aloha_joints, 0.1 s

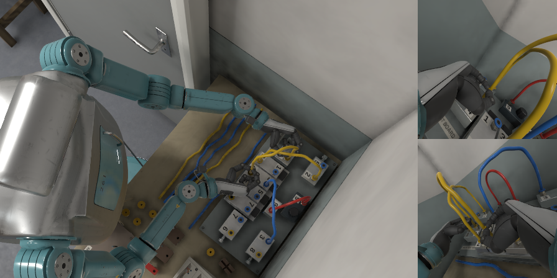R joints 24 7 -58 82 -55 -42 161, 533 48 97, 61 75 -27, 78 -63 0, 0, tips 17 38 107, 19 54 110, 7 46 62. L joints 36 2 -6 47 92 -32 -13, 652 82 98, 27 -93 -25, -96 -28 0, 0, tips 17 -37 108, 19 -53 109, 7 -46 62. Torso joints 361. Base. Camera 414 -210 1406, -1 26 -97, 100 1 -1
[0.632, 0.041, -0.108, 0.825, 1.611, -0.565, -0.224, 0.00, 0.017, -0.037, 0.108, 0.019, -0.053, 0.109, 0.007, -0.046, 0.062, 0.416, 0.125, -1.007, 1.432, -0.961, -0.739, 2.812, 0.00, 0.017, 0.038, 0.107, 0.019, 0.054, 0.110, 0.007, 0.046, 0.062, 0.361, 0.000, 0.000, 0.000]

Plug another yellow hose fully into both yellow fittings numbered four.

[0.623, 0.047, -0.100, 0.831, 1.619, -0.573, -0.231, 0.00, 0.019, -0.052, 0.099, 0.022, -0.038, 0.099, 0.007, -0.046, 0.063, 0.404, 0.140, -1.006, 1.444, -0.969, -0.736, 2.820, 0.00, 0.020, 0.053, 0.099, 0.022, 0.040, 0.100, 0.007, 0.045, 0.063, 0.361, 0.000, 0.000, 0.000]
